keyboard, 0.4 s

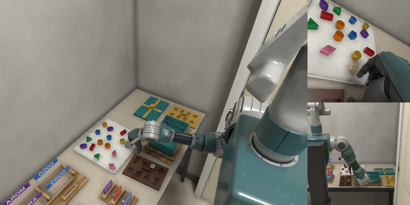R -63 772 604, 0 100 0, -63 0 78, 27, tips 15 18 125, 15 76 125, 6 43 74, -10 41 65, -22 40 59. Base. Camera 1628, 2 63 78, 100 -4 0

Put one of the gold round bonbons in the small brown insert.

> a55 f3 w52 e21 x1 ring 0 -1 1 little 1 -1 1
